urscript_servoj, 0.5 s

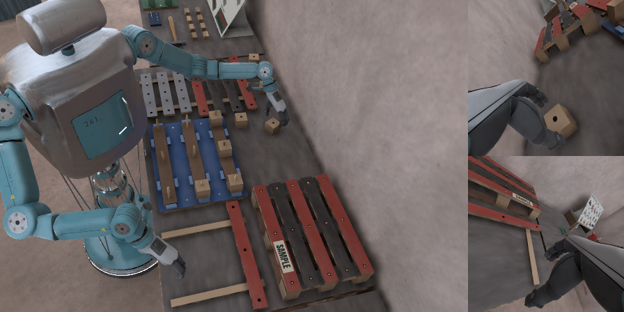R joints 52 28 -50 87 34 -71 32, 581 -160 149, 0 0 -100, 98 20 0, 82, tips 15 -2 125, 21 95 126, 4 95 126. L joints 13 43 28 63 58 -69 -48, 412 615 71, 0 0 -100, -99 11 0, 70, tips 15 -4 125, 21 -89 126, 4 -89 126. Torso joints 417. Base. Camera 988 -410 1245, -38 50 -78, 76 65 5
servoj([0.9084, 0.4853, -0.8675, 1.5200, 0.5870, -1.2363, 0.5509]) # right
rq_move(37) # right
set_thumb([0.015, -0.002, 0.125]) # right
set_index([0.021, 0.095, 0.126]) # right
set_middle([0.004, 0.095, 0.126]) # right
servoj([0.2212, 0.7571, 0.4911, 1.1065, 1.0113, -1.2128, -0.8371]) # left
rq_move(68) # left
set_thumb([0.015, -0.004, 0.125]) # left
set_index([0.021, -0.089, 0.126]) # left
set_middle([0.004, -0.089, 0.126]) # left
set_torso([0.417])
set_base([0.000, 0.000, 0.0000])

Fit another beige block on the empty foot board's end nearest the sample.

servoj([0.9088, 0.4848, -0.8676, 1.5187, 0.5873, -1.2358, 0.5504]) # right
rq_move(36) # right
servoj([0.2455, 0.7356, 0.4734, 1.0198, 1.0134, -1.1565, -0.9047]) # left
rq_move(121) # left
set_thumb([0.015, -0.015, 0.125]) # left
set_index([0.021, -0.079, 0.126]) # left
set_middle([0.004, -0.076, 0.126]) # left
set_base([0.000, 0.000, 0.0003])
